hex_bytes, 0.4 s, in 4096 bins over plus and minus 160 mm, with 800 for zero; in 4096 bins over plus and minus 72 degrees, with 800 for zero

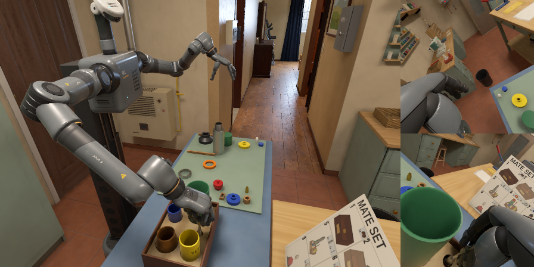R -23 540 473, 0 100 5, 99 0 -13, 12, tips 16 31 124, 25 59 125, 6 61 125, -13 41 58. L 116 287 1220, 0 100 0, -99 0 11, 96, tips 17 13 122, 29 -106 123, 6 -107 125, -18 -107 121. Base. Camera 663, -2 46 89, 100 4 0

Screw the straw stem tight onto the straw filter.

7E57EA7ED80680040DBA48007BD80180E8608008008557FA8017F2857800800800800800800000800800800800800800800800800800800800800800800
